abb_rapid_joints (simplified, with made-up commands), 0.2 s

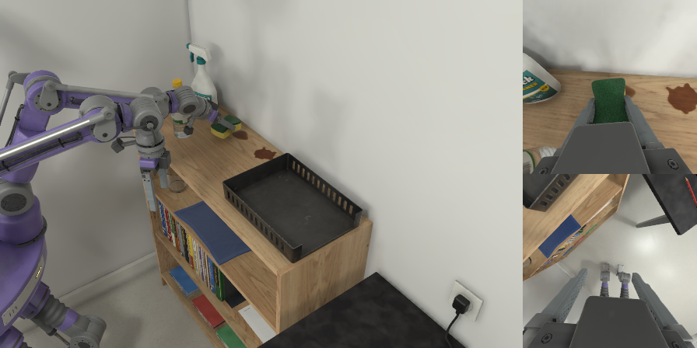R joints -31 19 69 -5 82 31, 436 85 459, 0 0 -100, 0 -100 0, 80. L joints 36 22 105 -17 42 31, 491 629 329, 38 59 -71, 83 -55 -1, 48. Torso joints 254. Camera 863 -899 1351, -13 77 -62, 99 16 -1
T_ROB_R: MoveAbsJ [-31.1,18.8,69.2,-4.8,82.0,31.4], v10, fine, tool0;
T_ROB_R: g_MoveTo 80.0;
T_ROB_L: MoveAbsJ [35.9,21.7,105.3,-16.8,42.1,31.1], v10, fine, tool0;
T_ROB_L: g_MoveTo 48.3;
Set_torso [253.8];

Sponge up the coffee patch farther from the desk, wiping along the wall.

T_ROB_L: MoveAbsJ [38.4,25.2,105.2,-14.4,41.2,28.3], v200, fine, tool0;
T_ROB_L: g_MoveTo 46.0;
